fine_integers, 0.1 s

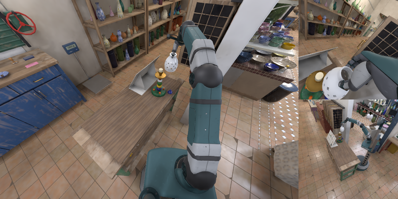R 777 89 461, 2 17 -98, 99 -14 0, 44, tips 15 17 124, 21 75 125, 4 76 125. Base. Head 7 52. Camera 15 182 847, 61 7 -79, 12 -99 0
77689,8876,46146,-22765,-19835,-1973,4410,1478,1654,12436,2087,7527,12531,417,7601,12541,0,0,0,1186,9030

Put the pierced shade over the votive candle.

77897,10522,46234,-22492,-20121,-1947,2929,1653,4429,11737,2016,5785,12152,417,6659,12320,-1,0,1,1179,9029
